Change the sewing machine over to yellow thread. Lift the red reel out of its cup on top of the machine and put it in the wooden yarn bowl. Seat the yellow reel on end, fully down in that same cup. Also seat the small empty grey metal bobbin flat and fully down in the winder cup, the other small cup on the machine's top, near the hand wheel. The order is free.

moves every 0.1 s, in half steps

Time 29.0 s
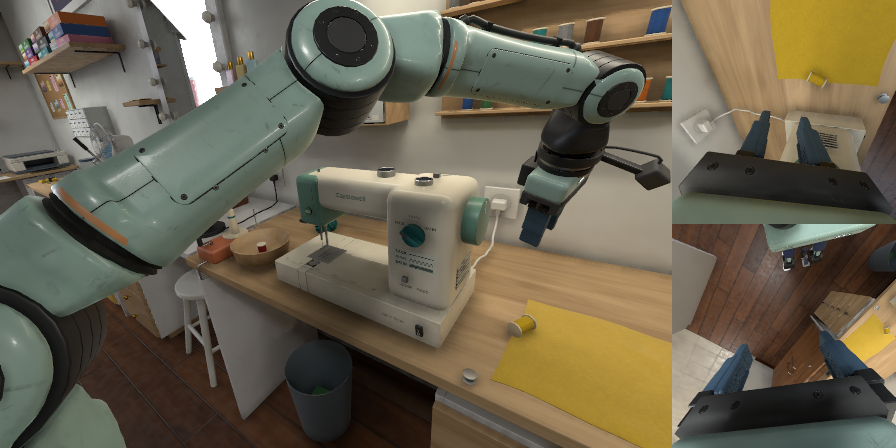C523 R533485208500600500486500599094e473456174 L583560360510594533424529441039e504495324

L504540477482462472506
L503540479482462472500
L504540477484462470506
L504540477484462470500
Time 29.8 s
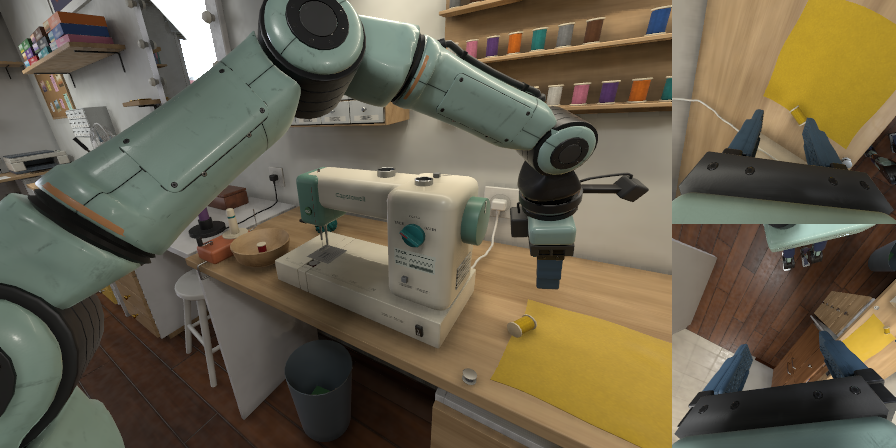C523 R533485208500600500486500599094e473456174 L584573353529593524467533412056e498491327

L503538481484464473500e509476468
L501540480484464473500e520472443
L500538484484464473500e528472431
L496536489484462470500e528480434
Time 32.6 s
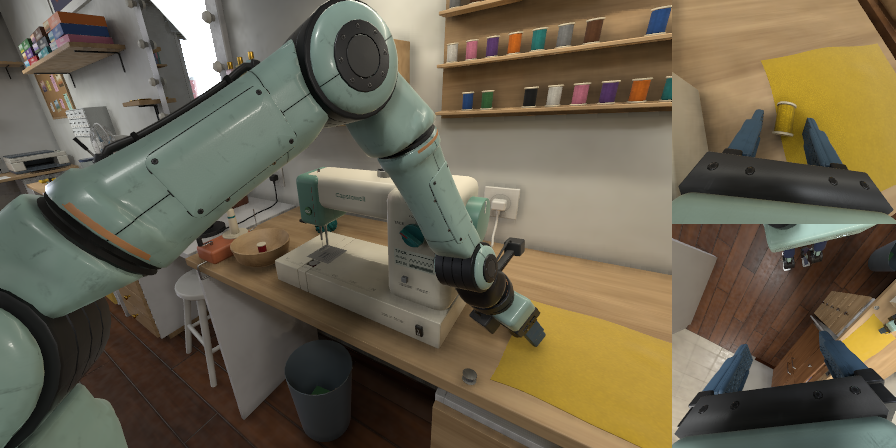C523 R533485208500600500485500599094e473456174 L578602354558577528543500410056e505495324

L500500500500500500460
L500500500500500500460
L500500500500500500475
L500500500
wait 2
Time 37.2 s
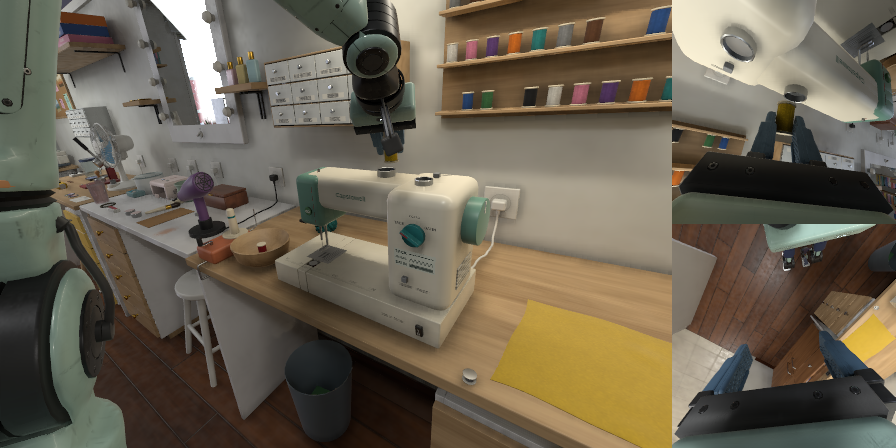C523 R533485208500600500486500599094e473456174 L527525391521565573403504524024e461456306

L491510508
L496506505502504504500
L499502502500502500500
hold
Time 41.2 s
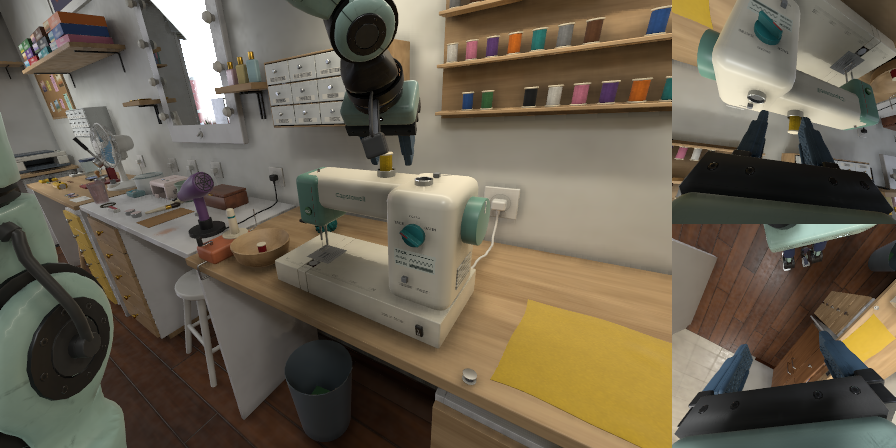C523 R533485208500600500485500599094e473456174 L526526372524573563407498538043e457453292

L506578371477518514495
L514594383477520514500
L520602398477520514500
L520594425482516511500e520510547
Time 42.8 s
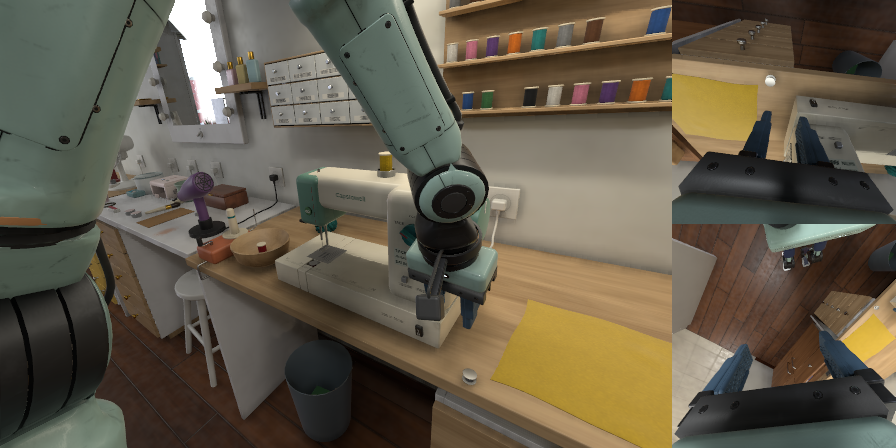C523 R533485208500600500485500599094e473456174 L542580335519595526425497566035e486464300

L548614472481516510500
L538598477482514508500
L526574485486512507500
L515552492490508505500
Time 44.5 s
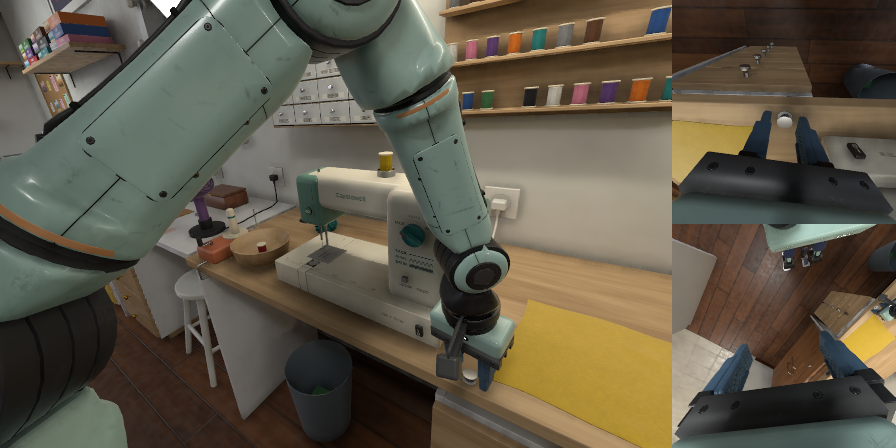C523 R533485208500600500485500599094e473456174 L548604332515598514431500572035e504482309

hold
hold
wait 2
L498480499
L497456500
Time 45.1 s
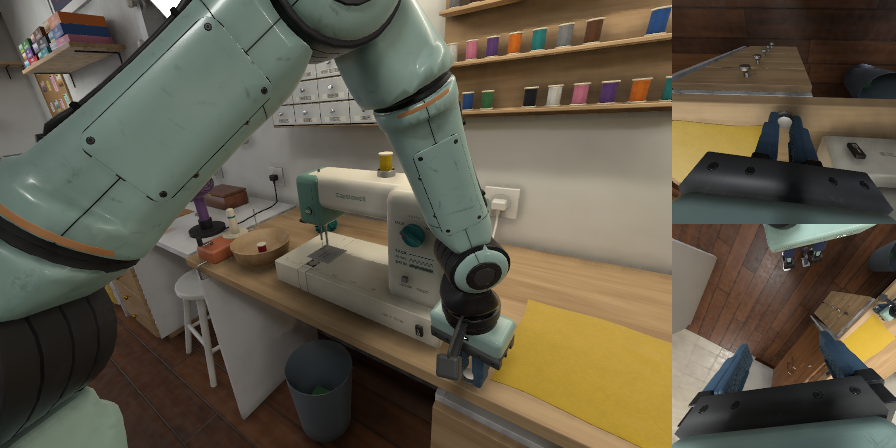C523 R533485208500600500485500599094e473456174 L548603332515598514431500572018e503482309

L492418503
L486390507
L479370509
L475360510
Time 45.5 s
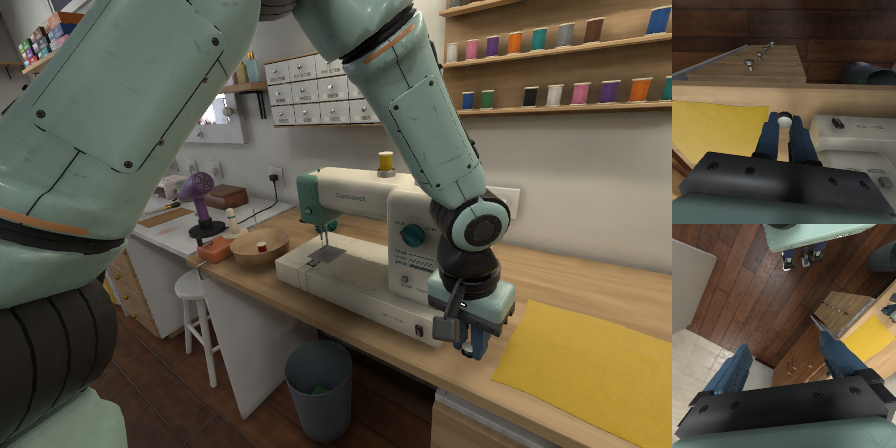C523 R533485208500600500485500599094e473456174 L546588333515598515431500573018e493472309

L474356515
L472354520
L469356526
L468356533
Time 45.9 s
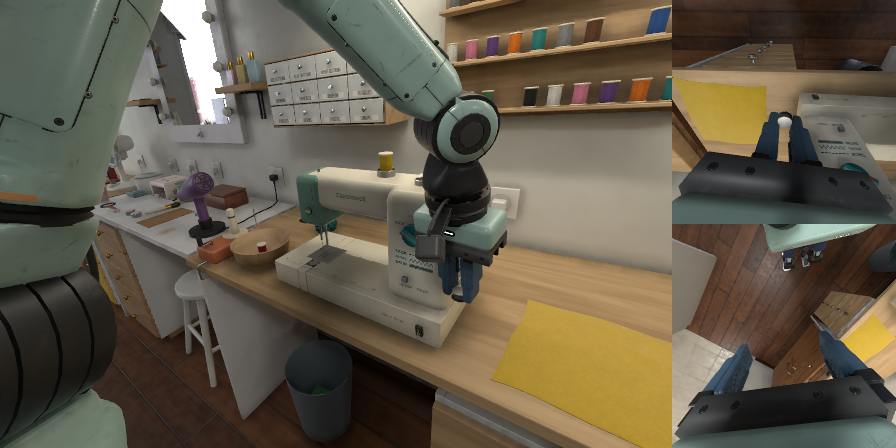C523 R533485208500600500486500599094e473456174 L542564335515598515431500573018e475462310

L469358539
L471362549
L475372566
L484388586
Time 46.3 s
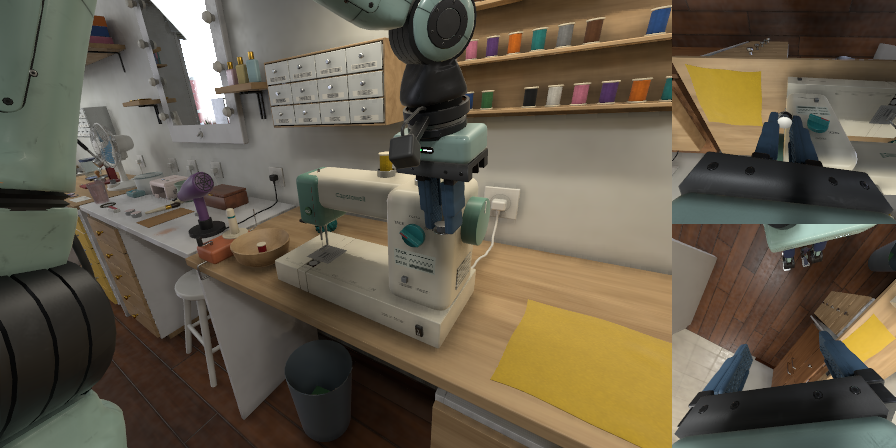C523 R533485208500600500485500599094e473456174 L538544341515598514431500573018e461459313

L497416611500500500500
L509446624
L517474624
L519492612
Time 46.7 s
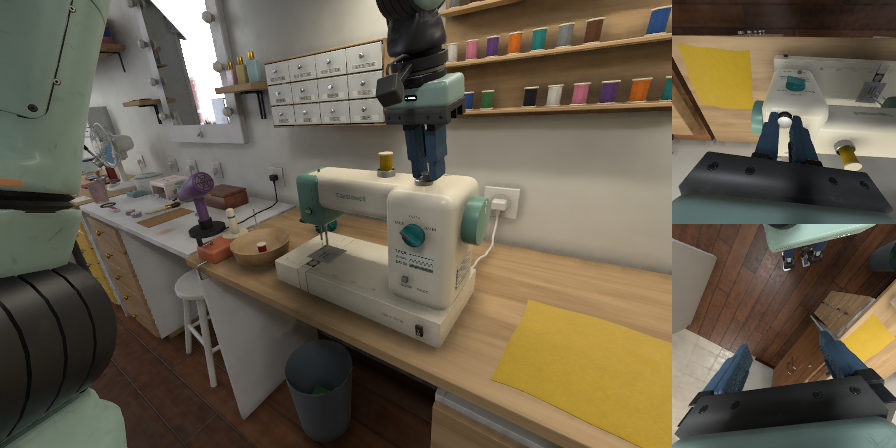C523 R533485208500600500486500599094e473456174 L537530361515598514431500573018e466461314

L516504585
L511512557
L506510529
L502506513
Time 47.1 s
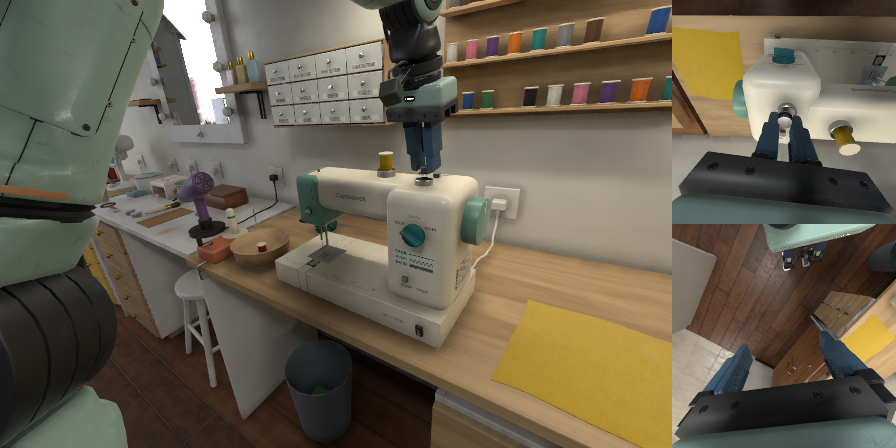C523 R533485208500600500485500599094e473456174 L540531372515598514431500573018e474464316

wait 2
L500502500
hold
L500502500
L500504500
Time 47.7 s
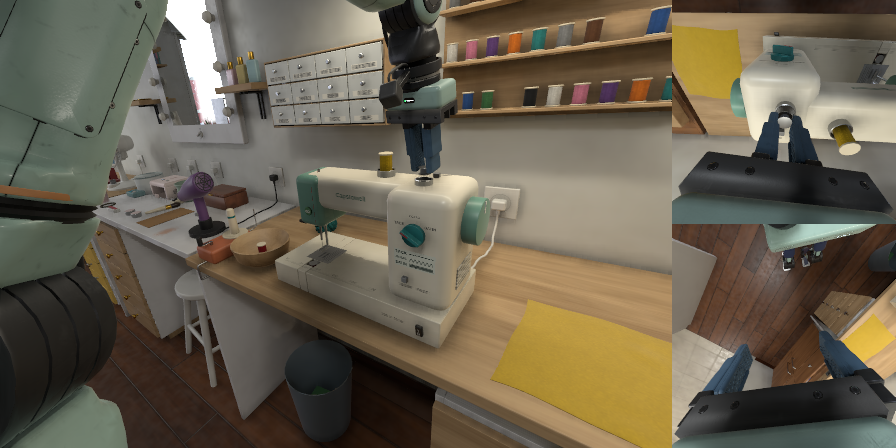C523 R533485208500600500485500599094e473456174 L540532373515598514431500573018e474464317

L500508500
L500510500
L498512499
L498512499
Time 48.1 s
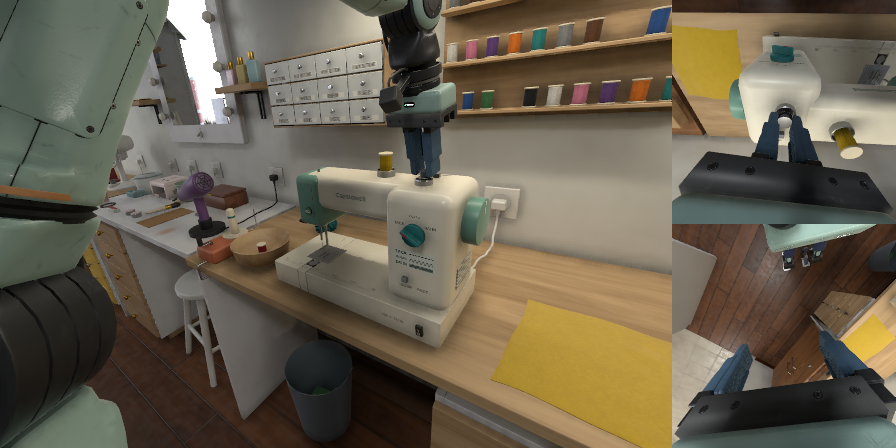C523 R533485208500600500485500599094e473456174 L540533373515598514431500573018e474465317

L499512502
L499512502
L500510500
hold
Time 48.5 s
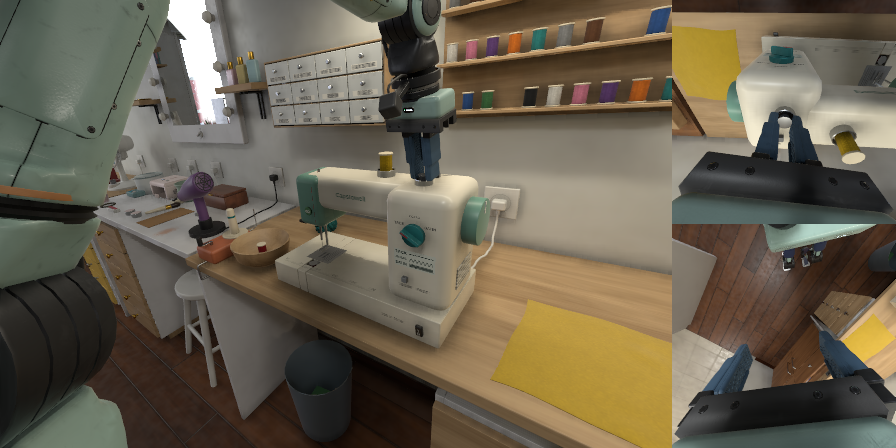C523 R533485208500600500485500599094e473456174 L539535373515598515431500573018e474465317

L500504500
hold
hold
L500500500
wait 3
L500500500500500500518
hold
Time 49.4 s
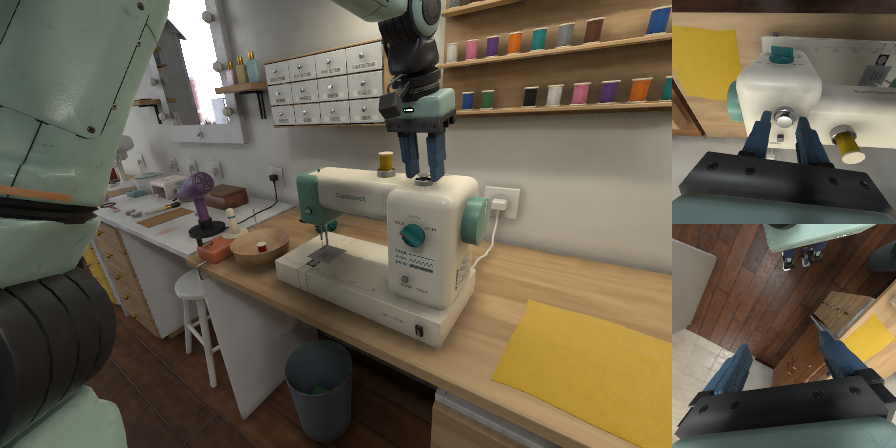C523 R533485208500600500485500599094e473456174 L539535373515598514431500573036e474465317

hold
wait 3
L500486500
L497470497500500500533
L485448484
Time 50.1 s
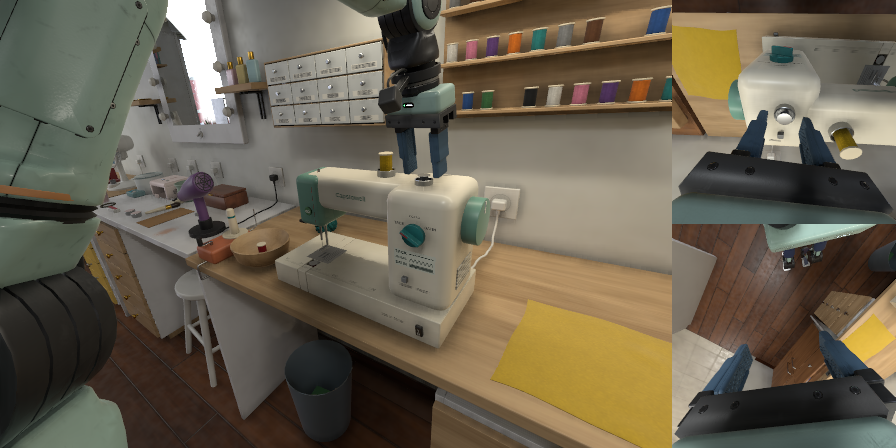C523 R533485208500600500485500599094e473456174 L539532373515598514431500573060e474465317

L469436468500500500540
L451434450500500500525
L436440439
L435454438
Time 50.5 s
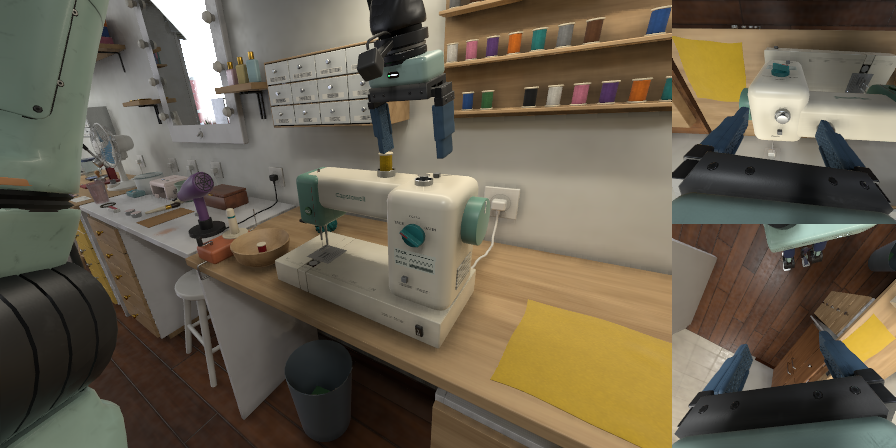C523 R533485208500600500486500599094e473456174 L531522365515598515431500573094e463460315

L441466443
L454478455
L467486468
L482492481
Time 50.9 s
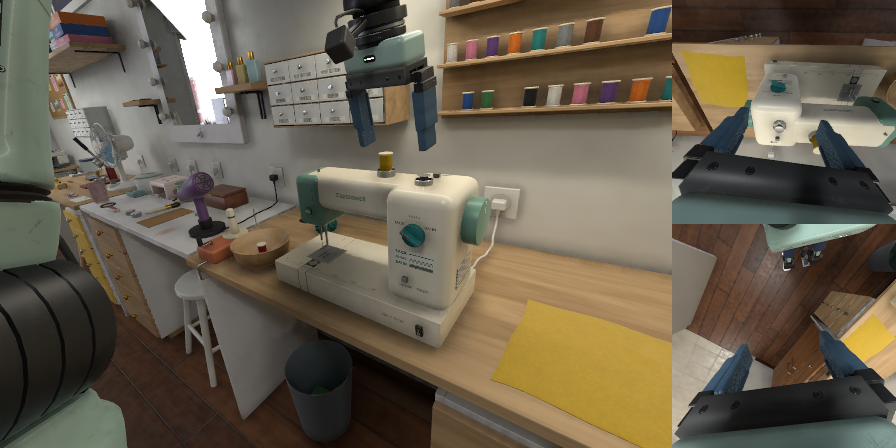C523 R533485208500600500486500599094e473456174 L524518358515598515431500573094e449458315

hold
hold
L498500499
hold
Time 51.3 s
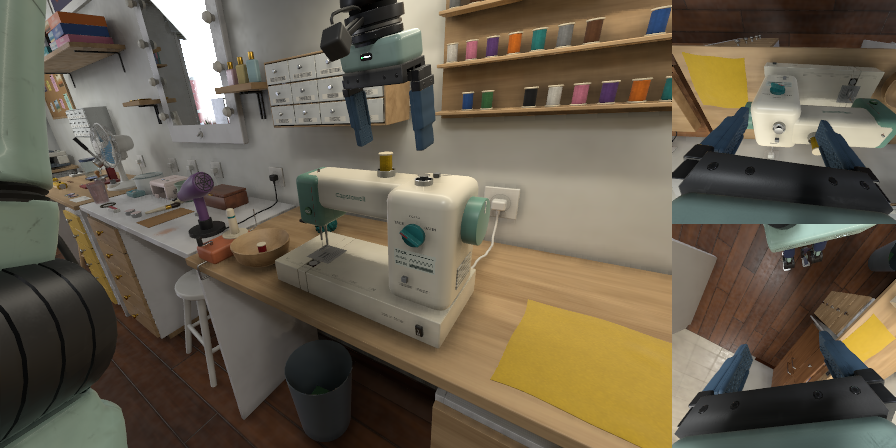C523 R533485208500600500485500599094e473456174 L523518357515598514431500573094e448458315

hold
hold
hold
hold
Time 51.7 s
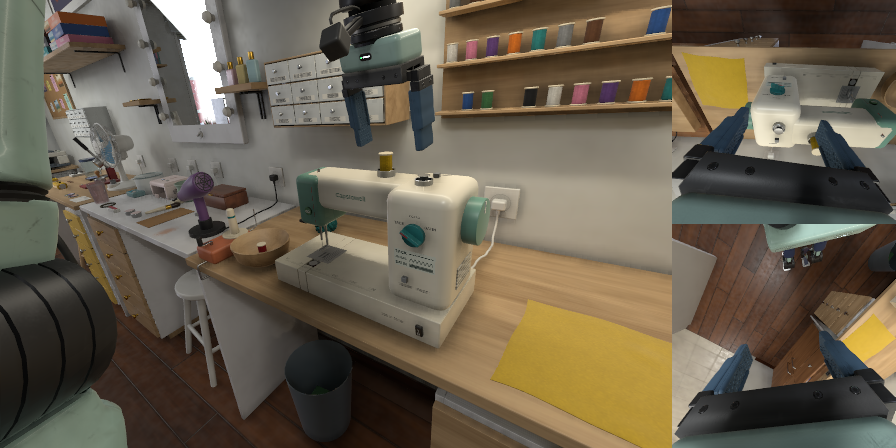C523 R533485208500600500485500599094e473456174 L523518357515598514431500573094e448458315

done
